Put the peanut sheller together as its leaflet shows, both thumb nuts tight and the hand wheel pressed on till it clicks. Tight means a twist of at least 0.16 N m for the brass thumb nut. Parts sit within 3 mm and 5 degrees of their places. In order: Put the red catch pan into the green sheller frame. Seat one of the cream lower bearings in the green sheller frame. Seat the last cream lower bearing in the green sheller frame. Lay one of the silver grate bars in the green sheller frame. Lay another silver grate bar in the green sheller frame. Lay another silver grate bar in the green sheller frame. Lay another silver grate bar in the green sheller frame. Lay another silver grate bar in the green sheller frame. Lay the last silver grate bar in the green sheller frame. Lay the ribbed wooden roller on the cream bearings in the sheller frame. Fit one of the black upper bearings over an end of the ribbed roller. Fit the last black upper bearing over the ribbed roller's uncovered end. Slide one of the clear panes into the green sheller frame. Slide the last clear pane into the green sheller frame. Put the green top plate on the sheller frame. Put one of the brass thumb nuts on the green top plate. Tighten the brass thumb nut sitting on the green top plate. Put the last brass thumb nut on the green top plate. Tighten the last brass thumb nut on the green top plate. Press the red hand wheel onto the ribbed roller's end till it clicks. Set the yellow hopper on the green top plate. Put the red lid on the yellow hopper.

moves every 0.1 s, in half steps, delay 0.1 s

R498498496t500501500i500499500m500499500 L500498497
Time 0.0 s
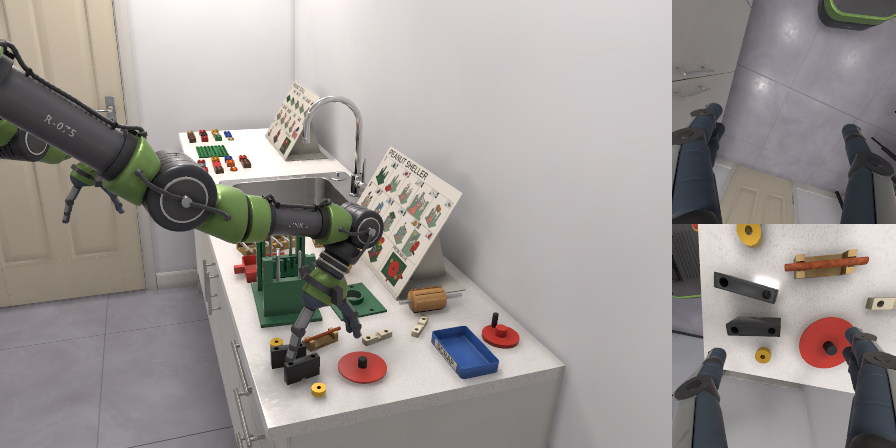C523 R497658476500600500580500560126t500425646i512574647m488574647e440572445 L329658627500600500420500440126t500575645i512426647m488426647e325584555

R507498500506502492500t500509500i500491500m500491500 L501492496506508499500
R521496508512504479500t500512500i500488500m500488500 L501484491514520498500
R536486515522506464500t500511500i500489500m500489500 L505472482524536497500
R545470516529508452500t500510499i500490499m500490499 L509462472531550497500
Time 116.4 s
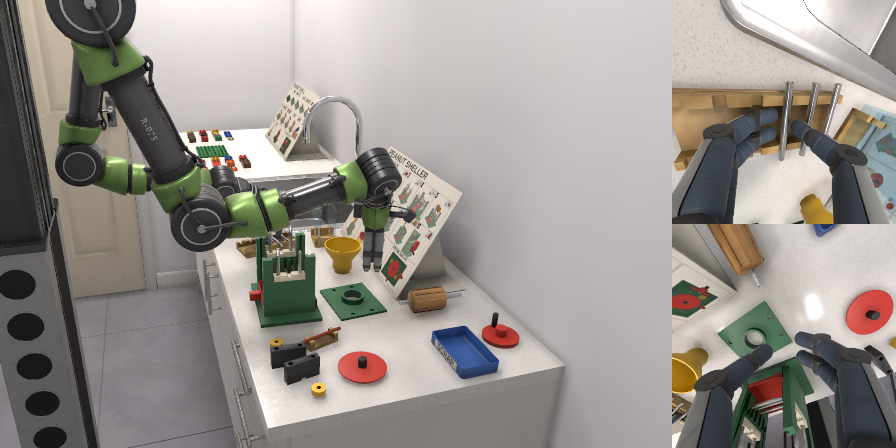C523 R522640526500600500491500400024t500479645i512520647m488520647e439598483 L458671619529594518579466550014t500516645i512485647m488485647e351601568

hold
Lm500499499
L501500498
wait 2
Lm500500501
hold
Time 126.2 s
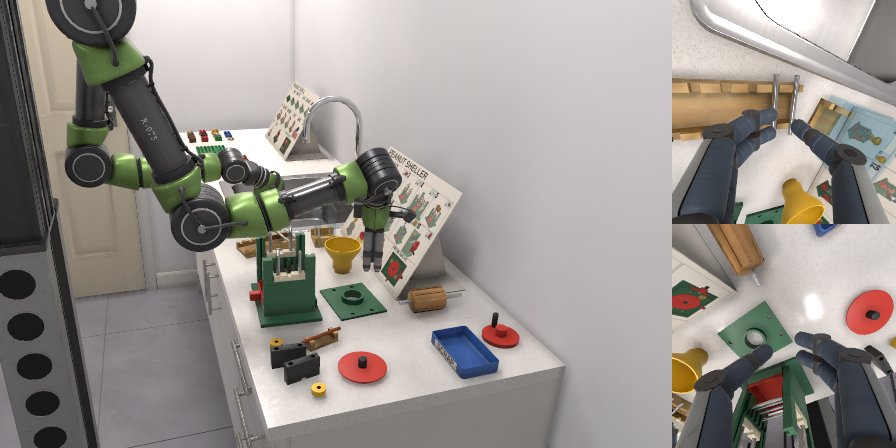C523 R522640526500600500491500400024t500479645i512520647m488520647e439598483 L464660623529594518580466550015t500516646i512484647m488484647e355602570

hold
hold
hold
L498522499
L499542498
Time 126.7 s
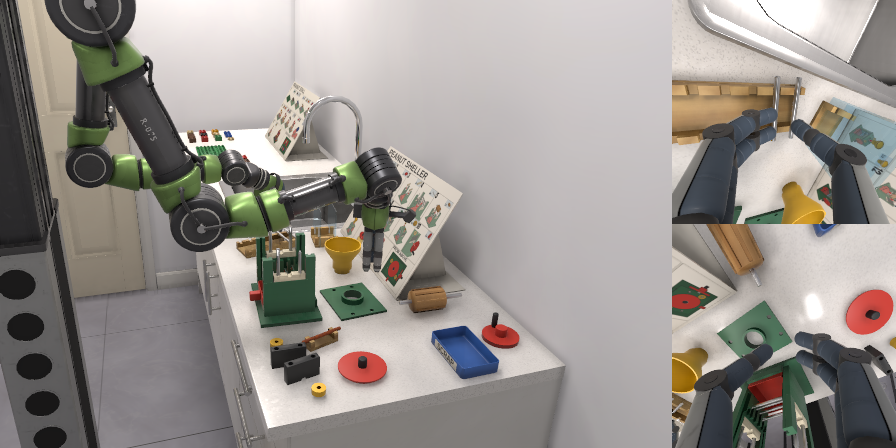C523 R522640526500600500491500400024t500479645i512520647m488520647e439598483 L464661623529594518579466550015t500516646i512484647m488484647e356602570

L499554498
L499550498
L498534499
L498518499
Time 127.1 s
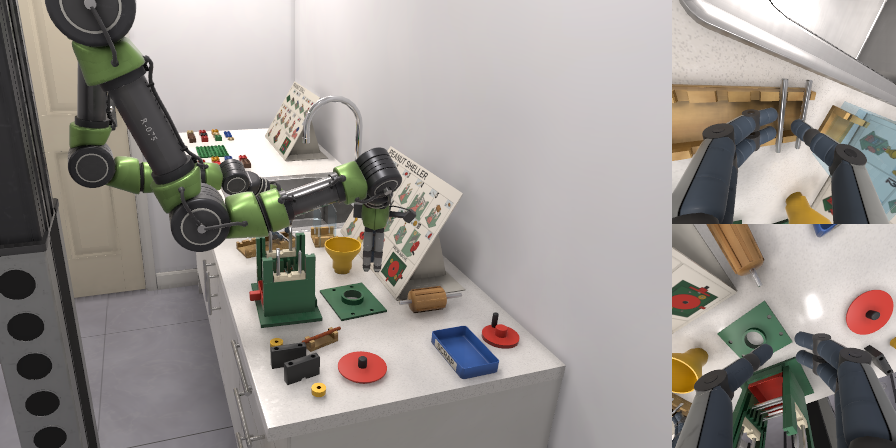C523 R522640526500600500491500400024t500479645i512520647m488520647e439598483 L464668623529594518579466550015t500516646i512484647m488484647e357603571

hold
hold
hold
Lt500494500i500506500m500506500
L498500499502500501500
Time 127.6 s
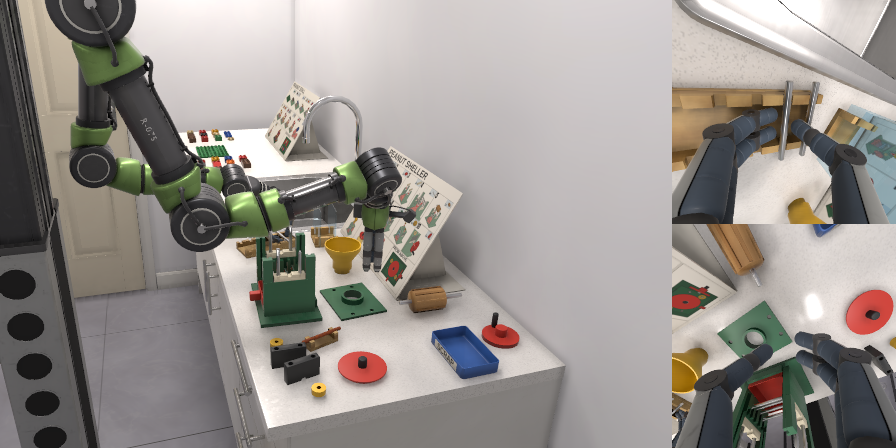C523 R522640526500600500491500400024t500479645i512520647m488520647e439598483 L464671623529594518579466550015t500516646i512484647m488485647e357603571

Lt500494500i500506500m500506500
Lt500499499i500506499m500506499
L498498499500500500500t500497499i500502499m500502499
Lt500494497i500504498m500504498
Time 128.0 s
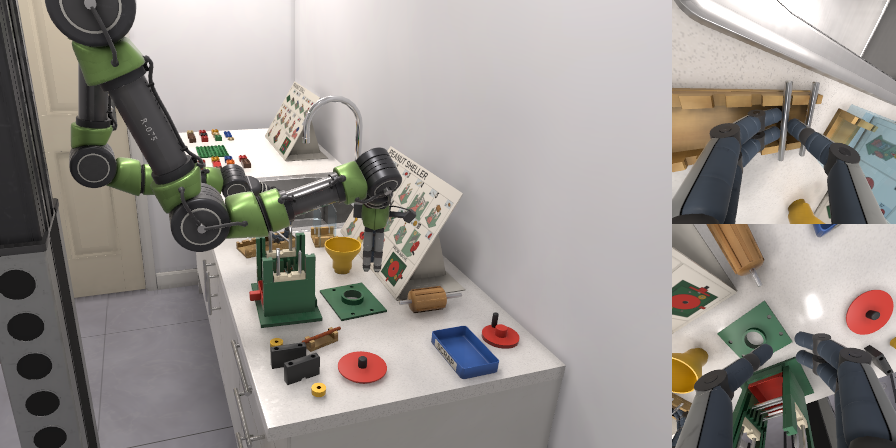C523 R522640526500600500491500400024t500479645i512520647m488520647e439598483 L464671623529594519579466550005t500513646i512490647m488490647e357603571

Lt500492497
hold
Lt500494498m500504498
L498496499
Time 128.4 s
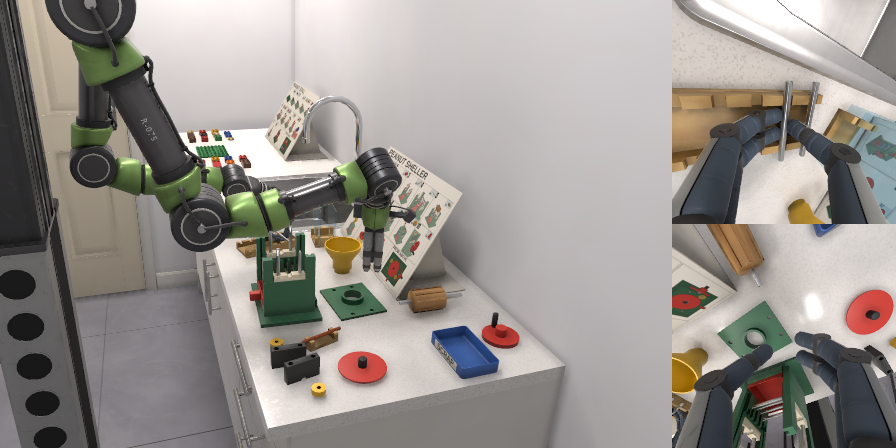C523 R522640526500600500491500400024t500479645i512520647m488520647e439598483 L464671623529594519580466550004t500511645i512490647m488490647e357603571

L498492499
L498488499
L498482499
L497476497
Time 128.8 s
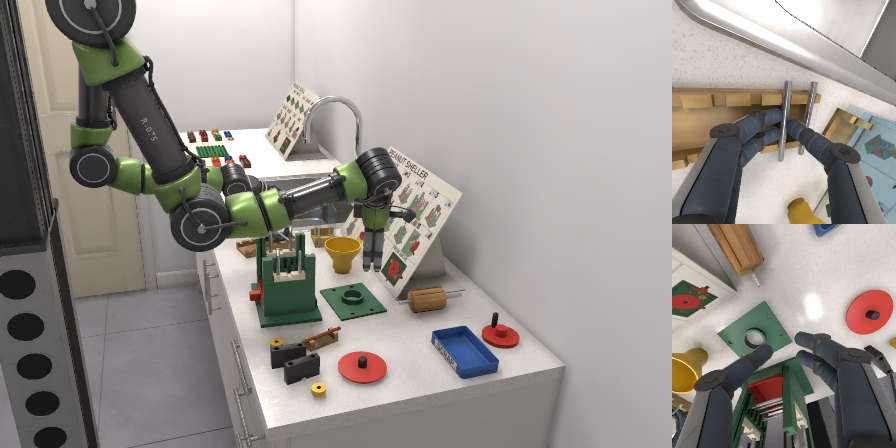C523 R522640526500600500491500400024t500479645i512520647m488520647e439598483 L464670623529594519579466550004t500511645i512490647m488490647e357603571

L499460489499502504500
L503440478498504508500
L509420448496508513500
L516406419495510517500
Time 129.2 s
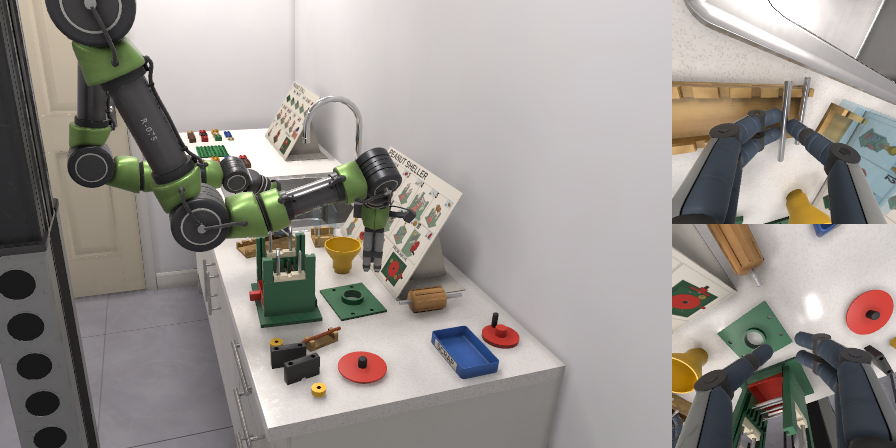C523 R522640526500600500491500400024t500479645i512520647m488520647e439598483 L465664622527594518580467550004t500511645i512490647m488490647e356602571

L522400394492512519500
L524400380492512520500
L523404369492512520500
L524408365492512520500
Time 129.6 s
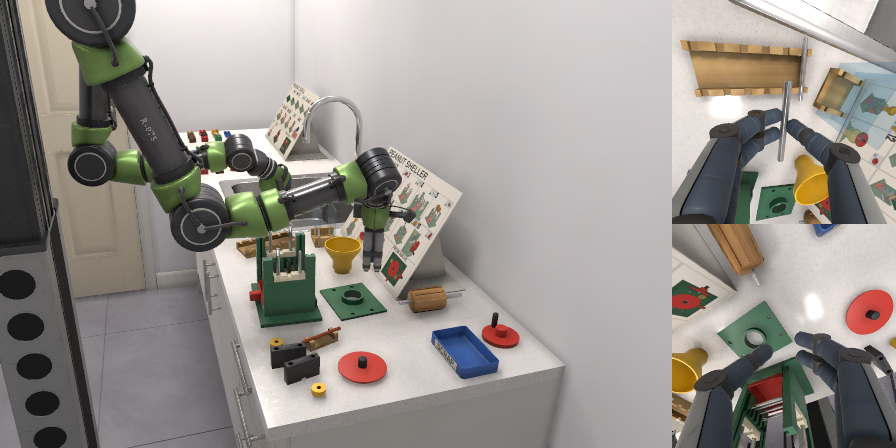C523 R522640526500600500491500400024t500479645i512520647m488520647e439598483 L468647605518598513587478545004t500511645i512490647m488490647e359603576

L525414361492512519500
L526418359490512518500
L527424356490512518500
L528432352490514520500
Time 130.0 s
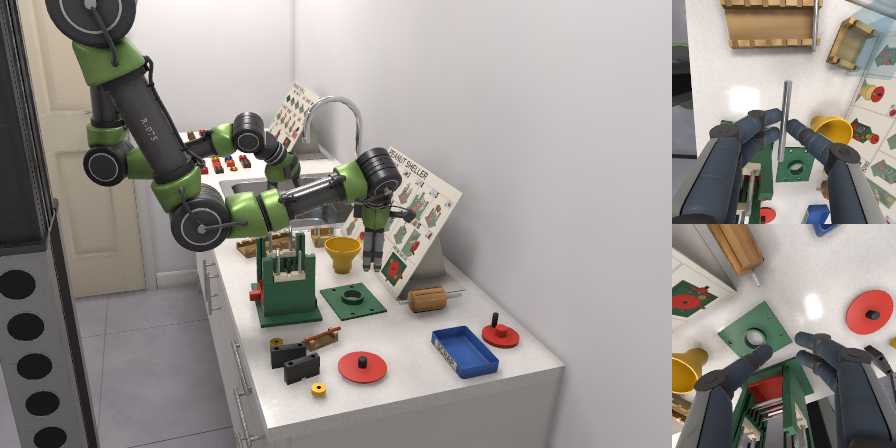C523 R522640526500600500491500400024t500479645i512520647m488520647e439598483 L472633582508599508591489539004t500511645i512490647m488490647e371604578

L529444348487514521500
L528462345487516523500
L528500354487516523500
L525538370487516523500
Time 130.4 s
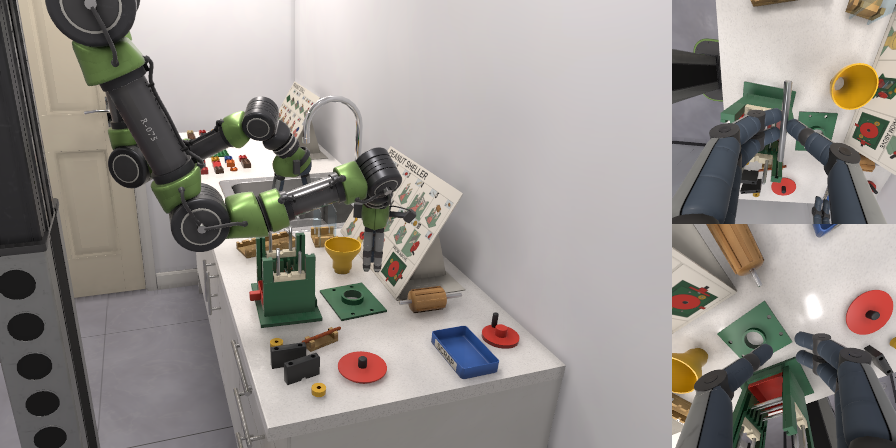C523 R522640526500600500491500400024t500479645i512520647m488520647e439599483 L477625557497600502595502532004t500511645i512490647m488490647e388603572

L517572409488512517500t500495498i500505498
L507588448
L502590480494504505500
L497582495
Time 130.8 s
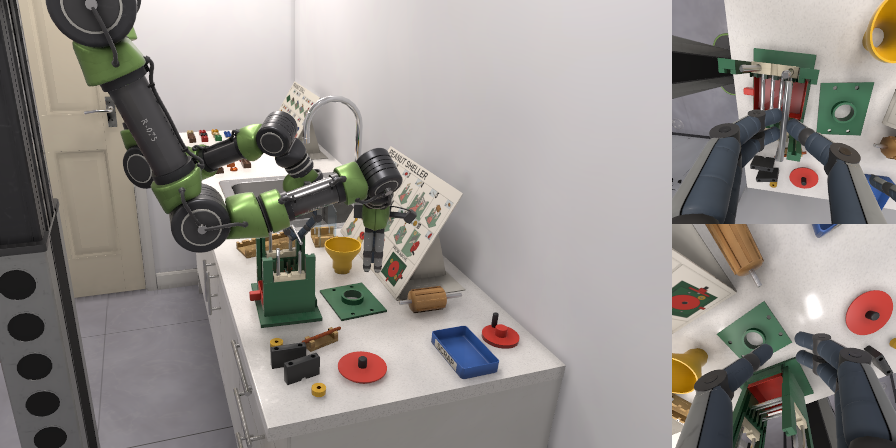C523 R522640525500600500491500400024t500479645i512520647m488520647e439599483 L480636542487599498596513525004t500511645i512490647m488490647e392602570

L498556501
hold
hold
hold
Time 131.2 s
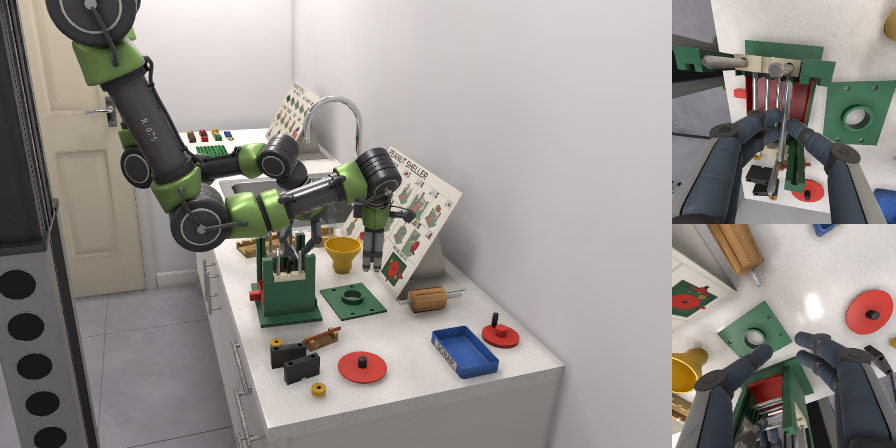C523 R522640526500600500491500400024t500479645i512520647m488520647e439599483 L480645542486599497596514525004t500511645i512490647m488490647e391602570

hold
hold
L497508503504498501500
L496518505508498502500
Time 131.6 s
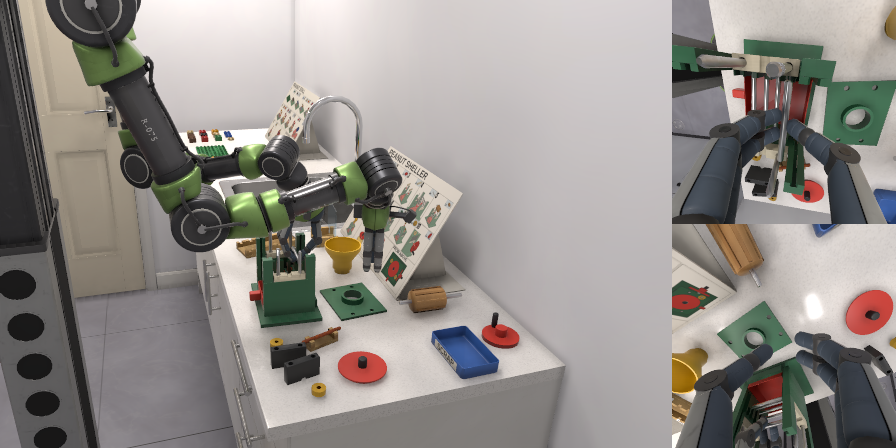C523 R522640526500600500491500400024t500479645i512520647m488520647e439599483 L480645542487599497596514525004t500511645i512490647m488490647e391602570

L497524503510498503500
L498522501508500502500
L498518499506500502500
L498514499
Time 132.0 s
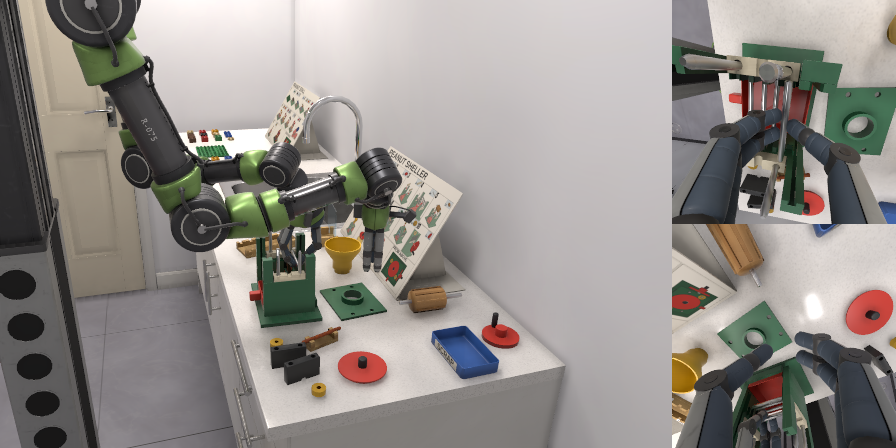C523 R522640526500600500491500400024t500479645i512520647m488520647e439599483 L480649543485599502595514526004t500511645i512490647m488490647e392602570

L497510497
L497504495
L497502497494500498500
L498502501489500497500
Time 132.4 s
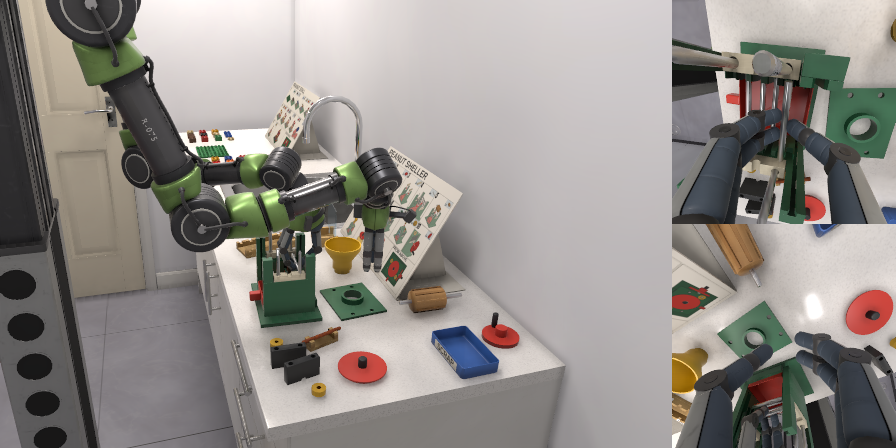C523 R522640526500600500491500400024t500479645i512520647m488520647e439599483 L480651542485599502595514526004t500511645i512490647m488490647e392602569

L501502504489500497500
L506500506
L511500505
L511500505
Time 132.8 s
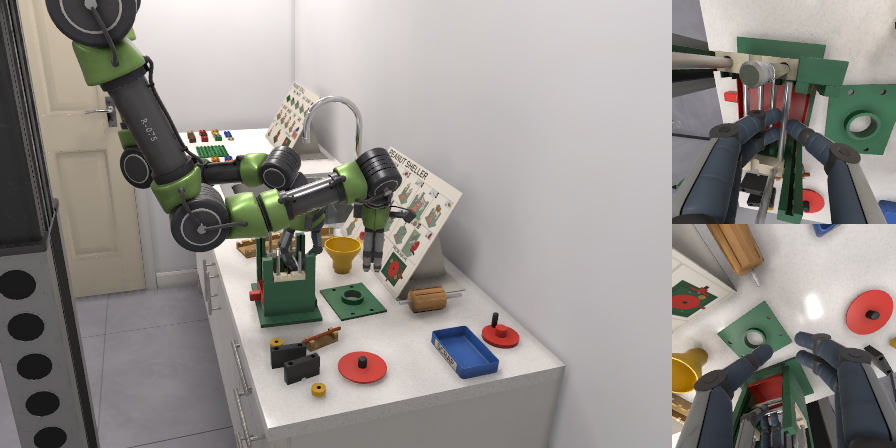C523 R522640526500600500491500400024t500479645i512520647m488520647e439599483 L481651543486599497596514525004t500511645i512490647m488490647e391602570

L508502502
L504506501
L500510500
L498514501
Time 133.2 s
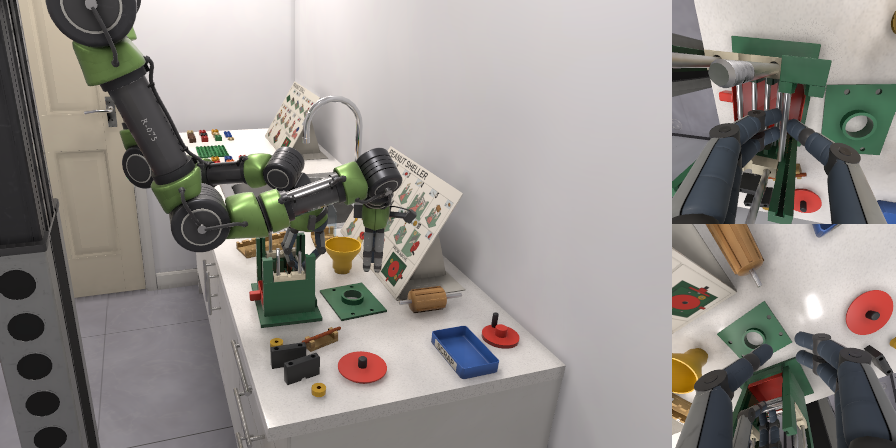C523 R522640526500600500491500400024t500479645i512520647m488520647e439599483 L482652543486599497596514525004t500511645i512490647m488490647e392602570

L498516501
L496514501
L498510501
hold
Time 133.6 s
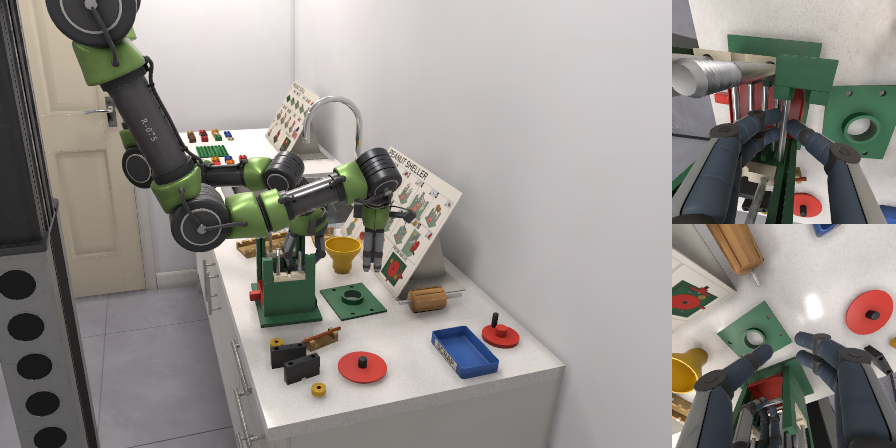C523 R522640526500600500491500400024t500479645i512520647m488520647e439599483 L482655543486599497596514525004t500511645i512490647m488490647e392602570

hold
hold
hold
Lt500498499i500503499m500502499
Lt500499500i500500501m500500501
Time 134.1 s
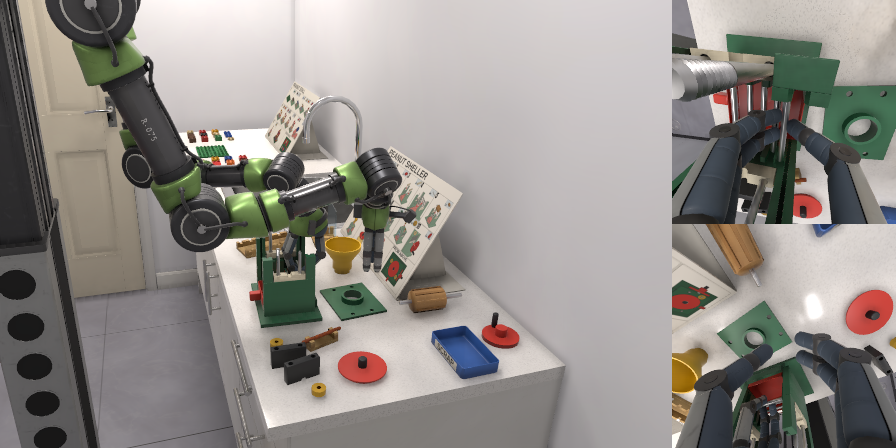C523 R522640526500600500491500400024t500479645i512520647m488520647e439599483 L482655543486599497596514525004t500511646i512490647m488490646e392602570

Lt500501500i500498500m500498500
Lt500503500i500497500m500497500
Lt500504500i500496500m500496500
L496498499i500495500m500496500
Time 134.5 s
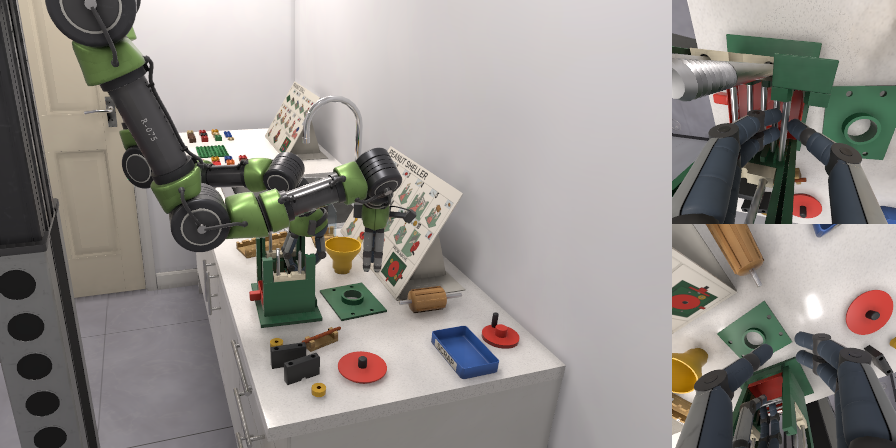C523 R522640526500600500491500400024t500479645i512520647m488520647e439599483 L482655543486599497596514525007t500513646i512489647m488489646e392602570

L492480498m500496500
L486456498i500496500m500496500
L480426496501500498500i500499500m500499500
L475402499501500496500
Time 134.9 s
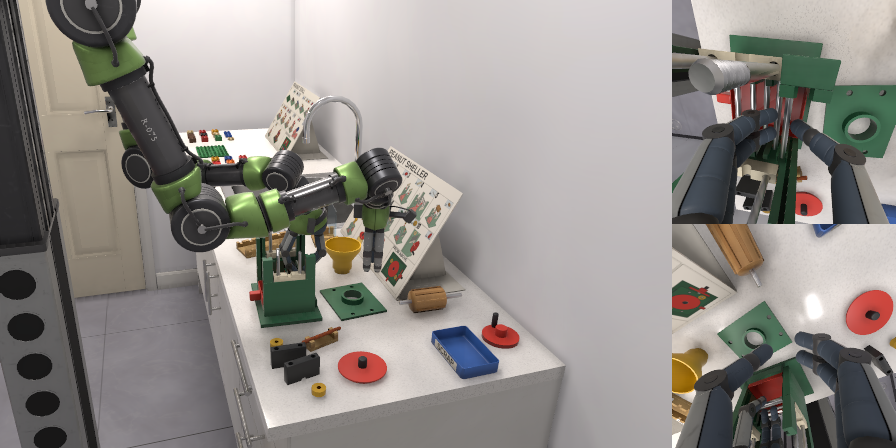C523 R522640526500600500491500400024t500479645i512520647m488520647e439599483 L481651543486599497596514525015t500516646i512484647m488484646e391602571

L467382511502496494500
L461372532505494491500
L459382567508490488500
L462402599511488485500
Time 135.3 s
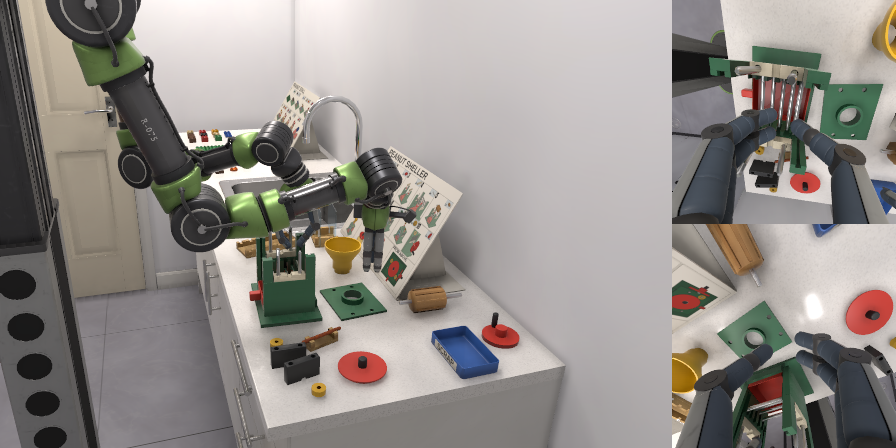C523 R522640526500600500491500400024t500479645i512520647m488520647e439599483 L477635544490599498596510527015t500516646i512484646m488484646e389602571

L466438627512486483500
L471472644512486483500
L479506652510486482500
L483526654510488482500
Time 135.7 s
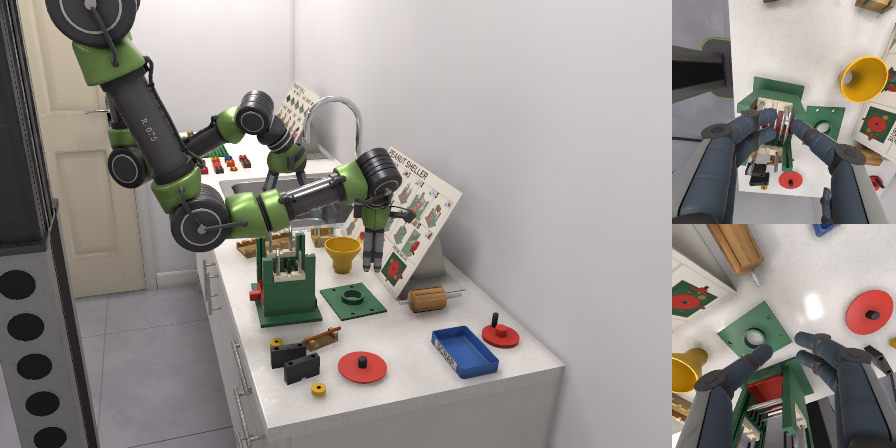C523 R522640526500600500491500400024t500479645i512520647m488520647e439599483 L472622563499600503594500534015t500516646i512484646m488484646e380604575

L488544651510488482500
L491556648510488482500
L493566642510488482500
L494574638510488480500
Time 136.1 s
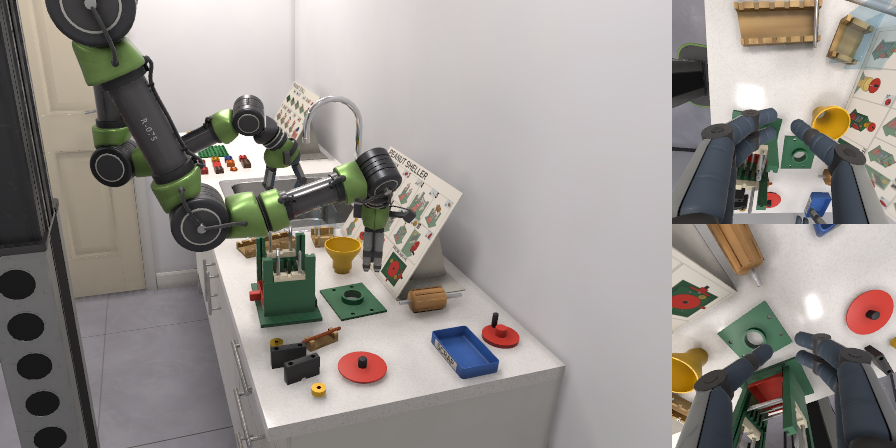C523 R522640526500600500491500400024t500479645i512520647m488520647e439599483 L470628588509599507591489540015t500516646i512484646m488484646e368604578

L495584634510488480500
L496592630508488480500
L498598623508488481500
L498602610508488481500
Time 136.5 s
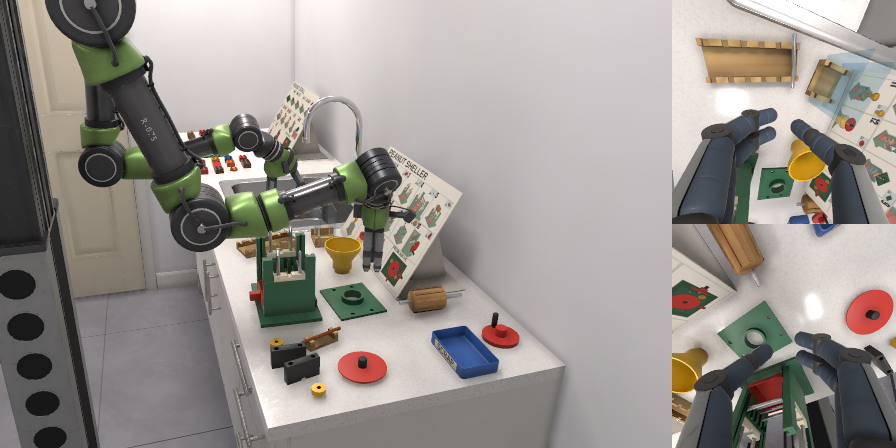C523 R522640526500600500491500400024t500479645i512520647m488520647e439598483 L470643613519597513586477546015t500516646i512484646m488484646e362603574

L498598583508490481500
L498586556507492483500
L497558530
hold
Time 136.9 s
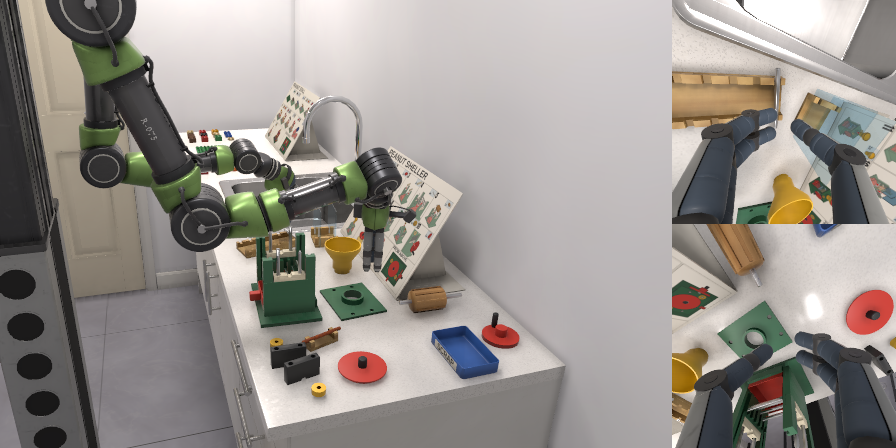C523 R522640526500600500491500400024t500479645i512520647m488520647e439598483 L471657626527595517581468549015t500516646i512484646m488484646e362603573

L497510503501498498500
hold
hold
hold
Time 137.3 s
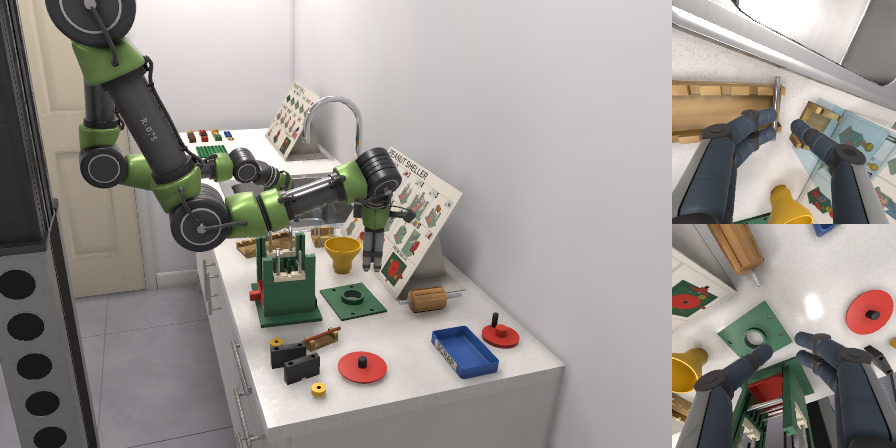C523 R522640526500600500491500400024t500479645i512520647m488520647e439599483 L470660627529594518580466550015t500516646i512484646m488484646e362603573

L500522500
L500544500
L500558500
L499554498501500498500
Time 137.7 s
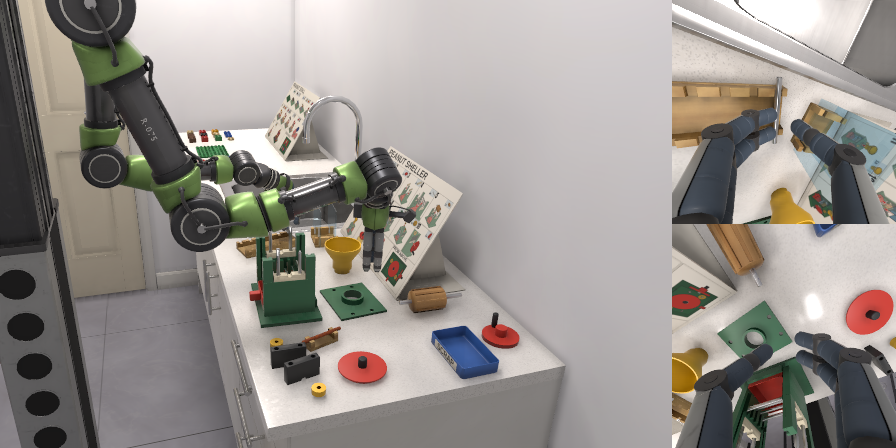C523 R522640526500600500491500400024t500479645i512520647m488520647e439599483 L471665627528594518579466550015t500516646i512484646m488484646e363604573

L499536498
hold
hold
hold
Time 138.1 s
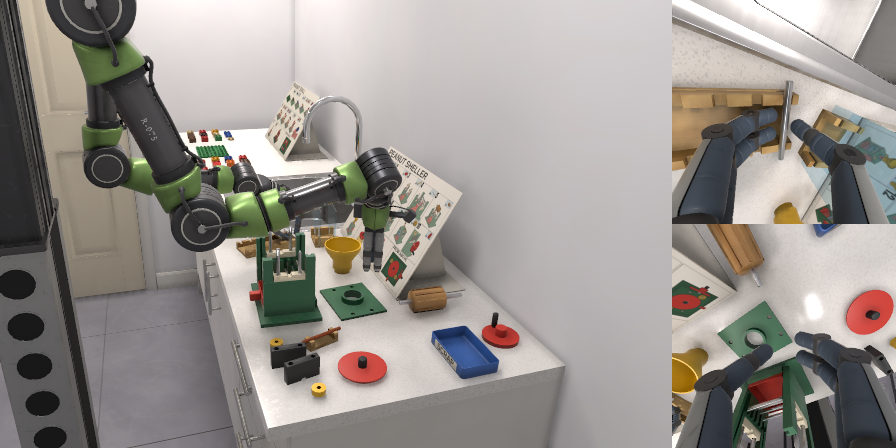C523 R522640526500600500491500400024t500479645i512520647m488520647e439598483 L471671627529594518579466550015t500516646i512484646m488484646e364604574

hold
Lt500494499i500505500m500505500
hold
Lt500494500i500505500
Lt500501500i500505500m500505500
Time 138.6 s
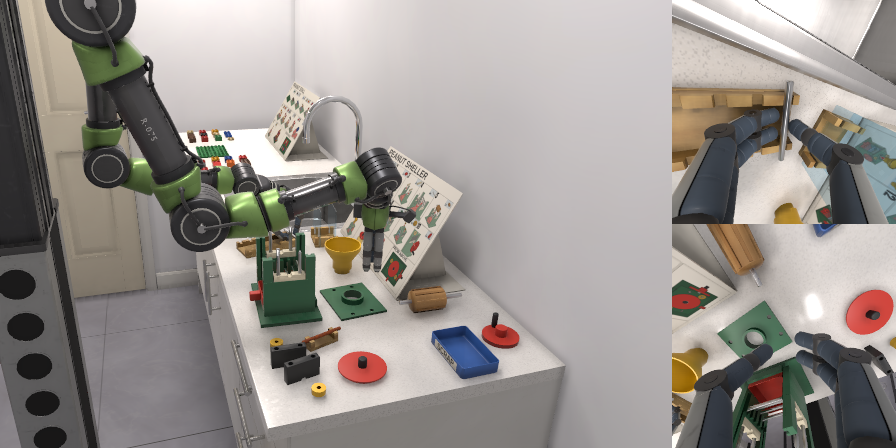C523 R522640526500600500491500400024t500479645i512520647m488520647e439599483 L471671627529594518579466550008t500513645i512487647m488487647e364604574

Lt500501500i500505500m500505500
Lt500497499i500501500m500501500
Lt500492498i500501499m500501499
Lt500491497
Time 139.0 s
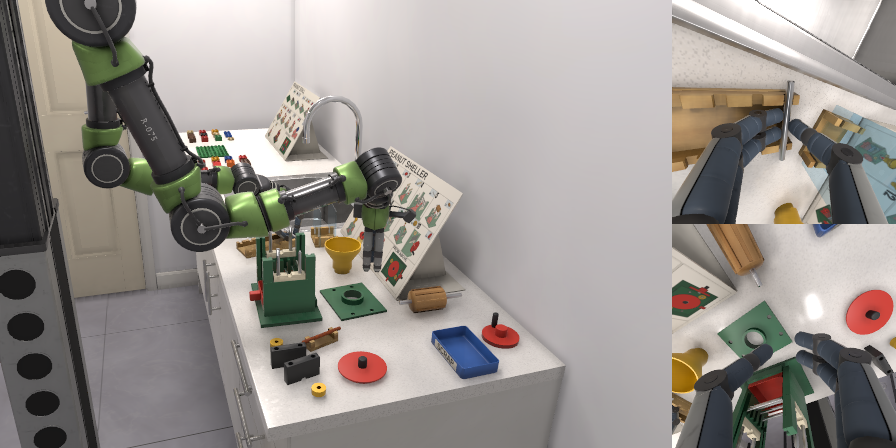C523 R522640526500600500491500400024t500479645i512520647m488520647e439599483 L471671627529594518579466550006t500513646i512491647m488491647e364604574

Li500503498m500503498
L498498499t500494498i500505498m500504498
L498492499
L498488499
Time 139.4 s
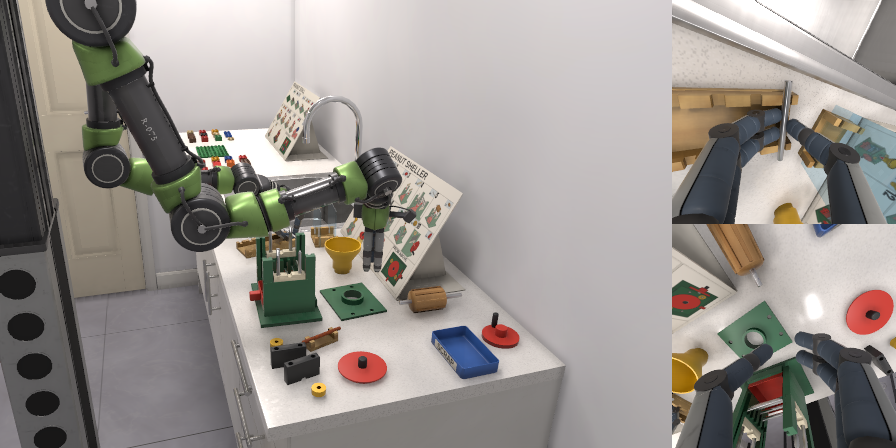C523 R522640526500600500491500400024t500479645i512520647m488520647e439599483 L471671627529594518579466550004t500510645i512489647m488489646e364604574

L498480499
L497476497
L497458489499502502500
L497438474499506504500
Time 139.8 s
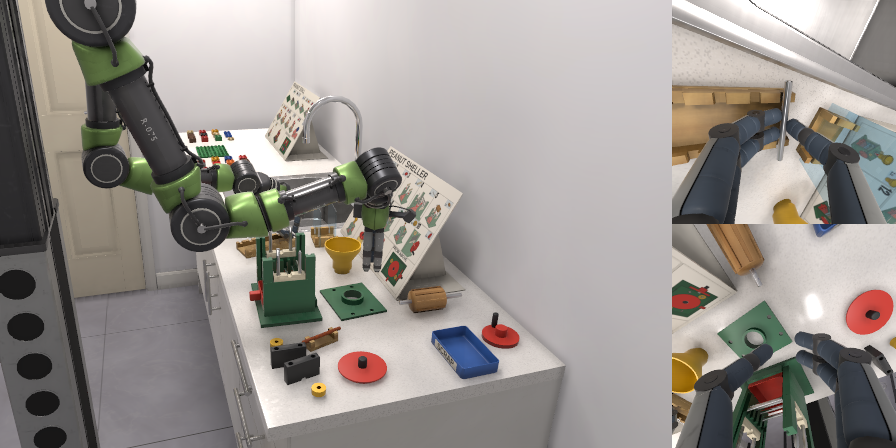C523 R522640526500600500491500400024t500479645i512520647m488520647e439599483 L471668627529594518579466550004t500510646i512489647m488489647e363604573

L495418442498508506500
L494406410498512508500
L492400383497512510500
L490402367497512510500
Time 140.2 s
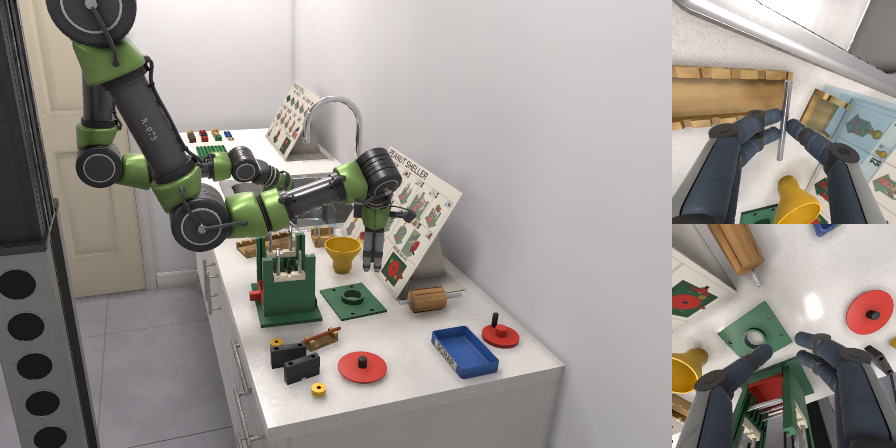C523 R522640526500600500491500400024t500479645i512520647m488520647e439598483 L470655617527595516583469547004t500510646i512489647m488489647e358603573

L490406359497512510500
L490412355496512507500
L491416351496512507500
L489420348495512509500
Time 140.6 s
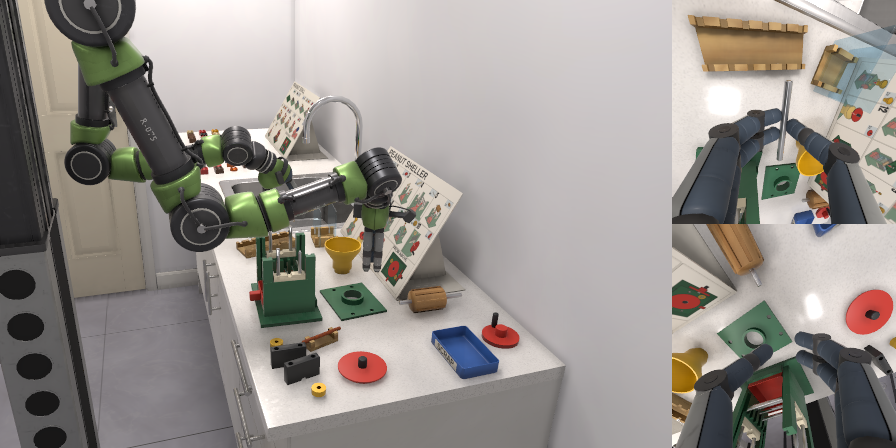C523 R522640526500600500491500400024t500479645i512520647m488520647e439598483 L469639595523596514587473541004t500510646i512489647m488489647e355602578

L491426345495514509500
L489434342493514508500
L490446338493514508500
L489462336493514508500
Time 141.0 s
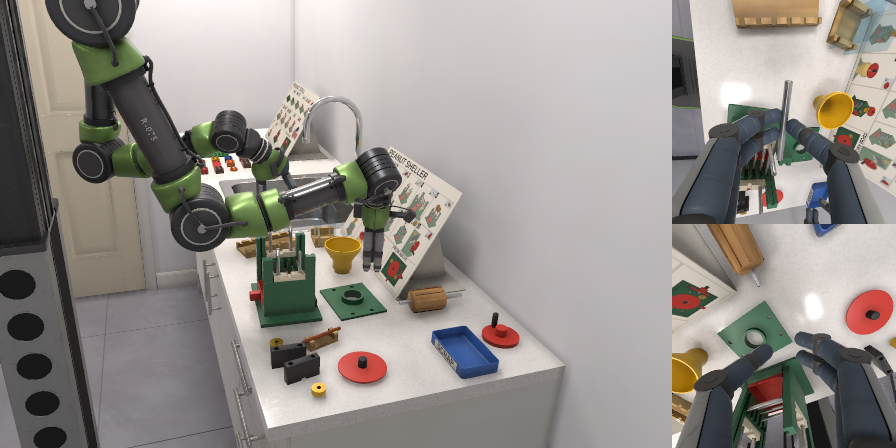C523 R522640526500600500491500400024t500479645i512520647m488520647e439598483 L467628569520597510591478535004t500510646i512489647m488489647e363604581

L490498340495516511500
L490534355495516511500
L492568395495514509500
L494590438494510505500
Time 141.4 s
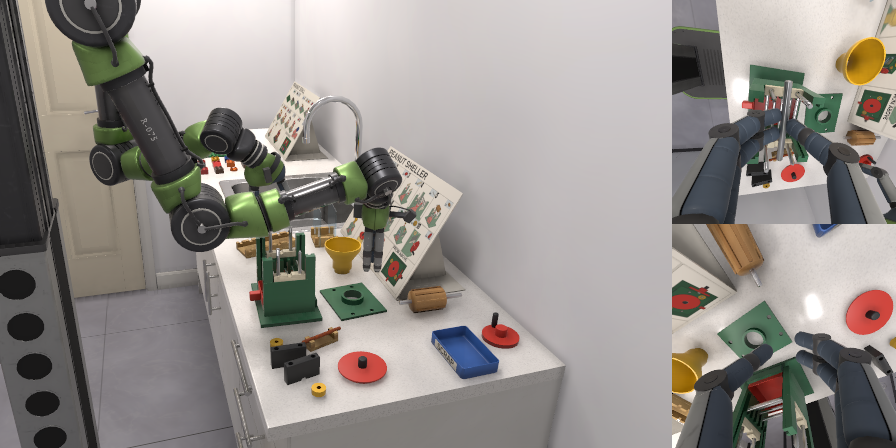C523 R522640526500600500491500400024t500479645i512520647m488520647e439598483 L466628544515599506595483528004t500510646i512489647m488489647e371604578

L496596472
L497586491
L496558499
L498530501
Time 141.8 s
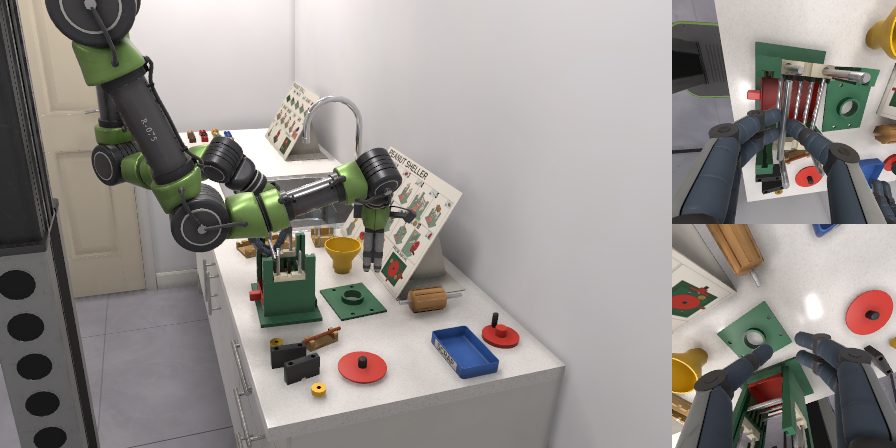C523 R522640526500600500491500400024t500479645i512520647m488520647e439599483 L466643539514599504596485525004t500510646i512489647m488489647e370604579

hold
hold
hold
L498508499504500501500
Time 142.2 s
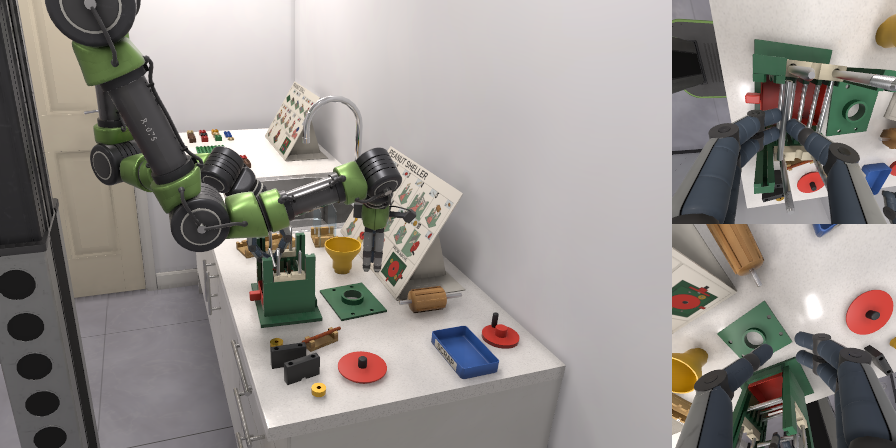C523 R522640526500600500491500400024t500479645i512520647m488520647e439598483 L466645539514599504596485525004t500510646i512489647m488489647e369604580

L499516502507500504500
L499522502509500505500
L499522502508500502500
L498518499
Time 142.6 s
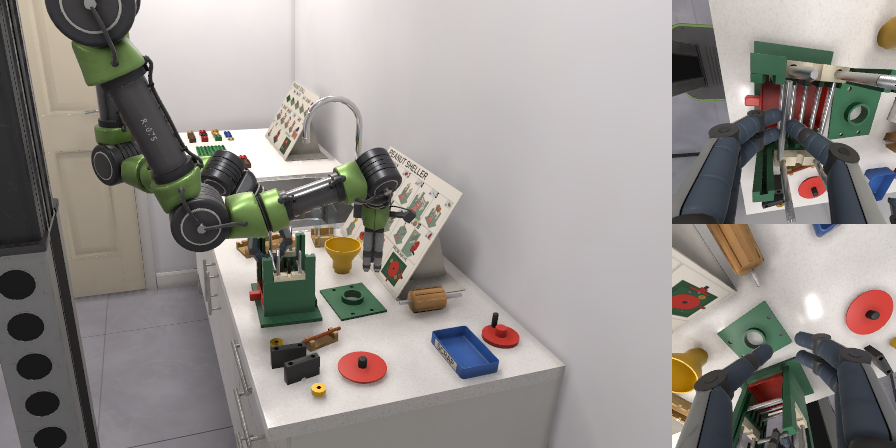C523 R522640526500600500491500400024t500479645i512520647m488520647e439598483 L466648539512599507596486524004t500510646i512489647m488489647e371604579

L496514499
L497508497502500501500
L497506495500500500500
L499504496494500498500
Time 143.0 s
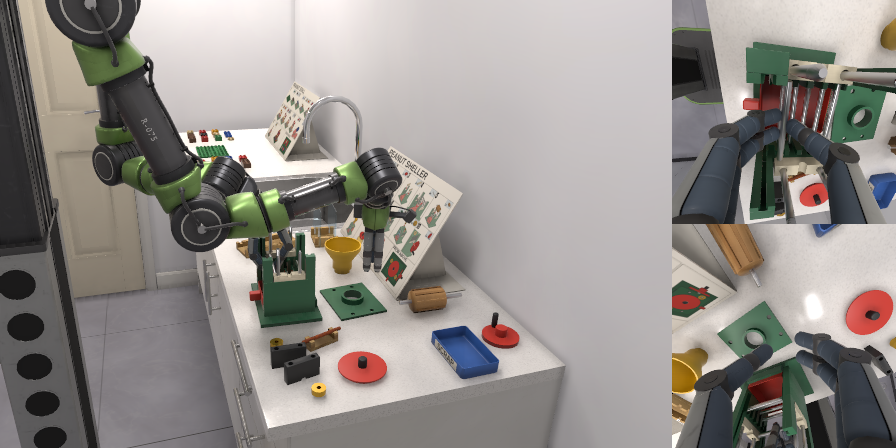C523 R522640526500600500491500400024t500479645i512520647m488520647e439598483 L466650539512599509596486524004t500510646i512489647m488489647e371604578

L498504499489500497500
L494502500489500497500
L488500498
L484498497
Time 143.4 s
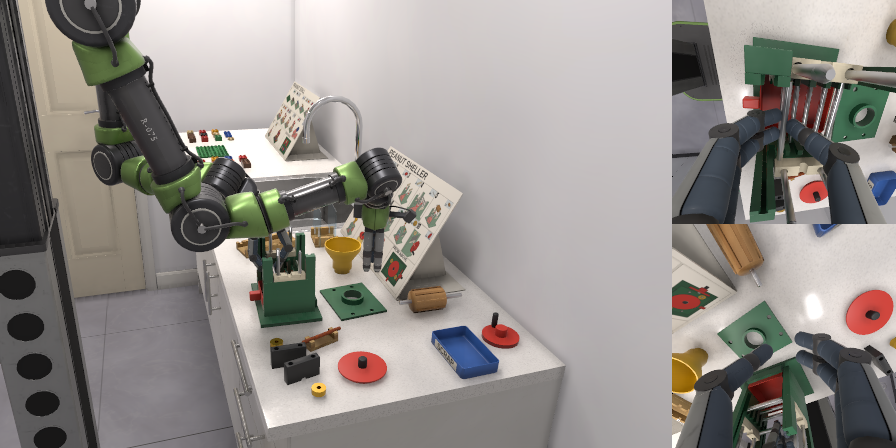C523 R522640526500600500491500400024t500479645i512520647m488520647e439598483 L466651539513599504596486525004t500510646i512489647m488489646e369604580

L484498497
L488504498
L492508498
L496512499
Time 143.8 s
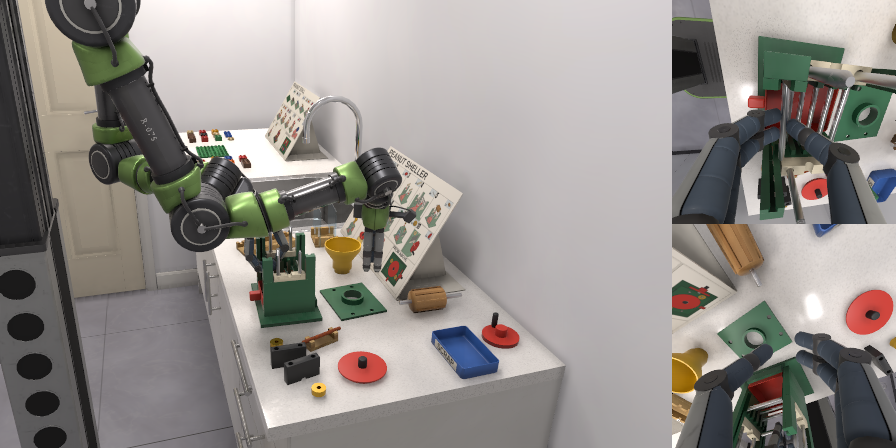C523 R522640526500600500491500400024t500479645i512520647m488520647e439598483 L464651538514599503596486525004t500510646i512489647m488489646e368604581

L498514499
L498514499
L498514499
L498510499
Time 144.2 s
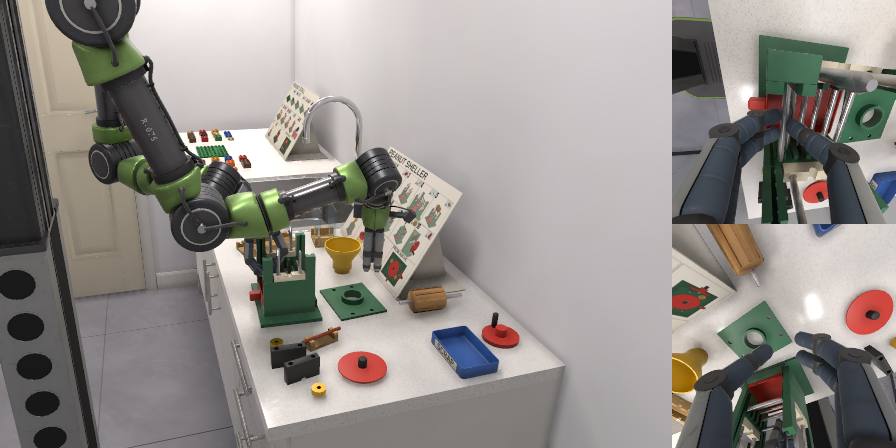C523 R522640526500600500491500400024t500479645i512520647m488520647e439598483 L464654538514599503596486525004t500510646i512489647m488489646e368604581

hold
hold
hold
R511474503504494501500t500491501i500509500m500509500 Lt500498499i500503499m500502499
